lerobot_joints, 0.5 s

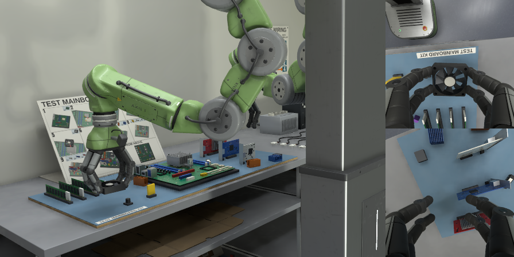R joints 18 0 42 73 114 155 20, 491 -333 980, 0 0 -100, 26 97 0, 56, tips 19 -36 146, 18 36 147, -18 36 147, -18 -36 147. L joints 31 -28 49 92 120 147 -7, 348 359 943, 0 0 -100, 10 100 0, 54, tips 18 35 146, 18 -35 146, -18 -35 146, -18 35 146. Torso joints 816. Base. Camera -613 968 1258, 72 -68 -16, -69 -72 -4
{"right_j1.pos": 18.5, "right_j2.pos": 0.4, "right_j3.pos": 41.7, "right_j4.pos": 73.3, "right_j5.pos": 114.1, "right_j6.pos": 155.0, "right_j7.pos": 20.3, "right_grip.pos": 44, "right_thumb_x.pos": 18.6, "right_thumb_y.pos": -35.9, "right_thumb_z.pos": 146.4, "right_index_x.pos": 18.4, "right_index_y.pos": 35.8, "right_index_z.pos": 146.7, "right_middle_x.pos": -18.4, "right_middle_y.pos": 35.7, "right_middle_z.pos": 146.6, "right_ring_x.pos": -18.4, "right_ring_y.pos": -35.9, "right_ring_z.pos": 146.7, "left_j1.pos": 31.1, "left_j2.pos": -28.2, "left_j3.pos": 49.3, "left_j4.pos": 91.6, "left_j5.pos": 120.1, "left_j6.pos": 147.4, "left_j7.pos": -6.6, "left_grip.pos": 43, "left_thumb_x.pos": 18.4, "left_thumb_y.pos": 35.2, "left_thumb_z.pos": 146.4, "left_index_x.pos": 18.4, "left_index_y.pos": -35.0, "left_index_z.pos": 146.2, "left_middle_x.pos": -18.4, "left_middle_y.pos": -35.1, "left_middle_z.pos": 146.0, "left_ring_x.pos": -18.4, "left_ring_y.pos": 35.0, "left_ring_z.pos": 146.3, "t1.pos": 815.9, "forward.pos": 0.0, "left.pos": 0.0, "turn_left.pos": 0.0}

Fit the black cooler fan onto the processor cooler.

{"right_j1.pos": 18.5, "right_j2.pos": 1.6, "right_j3.pos": 38.8, "right_j4.pos": 75.2, "right_j5.pos": 113.6, "right_j6.pos": 155.6, "right_j7.pos": 19.8, "right_grip.pos": 44, "right_thumb_x.pos": 18.6, "right_thumb_y.pos": -35.5, "right_thumb_z.pos": 146.5, "right_index_x.pos": 18.4, "right_index_y.pos": 36.1, "right_index_z.pos": 146.7, "right_middle_x.pos": -18.4, "right_middle_y.pos": 36.1, "right_middle_z.pos": 146.7, "right_ring_x.pos": -18.4, "right_ring_y.pos": -36.2, "right_ring_z.pos": 146.7, "left_j1.pos": 7.3, "left_j2.pos": -27.4, "left_j3.pos": 54.5, "left_j4.pos": 89.0, "left_j5.pos": 112.1, "left_j6.pos": 157.0, "left_j7.pos": 11.3, "left_grip.pos": 31, "left_thumb_x.pos": 18.4, "left_thumb_y.pos": 17.3, "left_thumb_z.pos": 142.4, "left_index_x.pos": 18.4, "left_index_y.pos": -8.5, "left_index_z.pos": 139.4, "left_middle_x.pos": -18.4, "left_middle_y.pos": -9.3, "left_middle_z.pos": 139.3, "left_ring_x.pos": -18.4, "left_ring_y.pos": 8.4, "left_ring_z.pos": 139.5, "t1.pos": 818.8, "forward.pos": 0.1, "left.pos": 0.0, "turn_left.pos": 0.0}
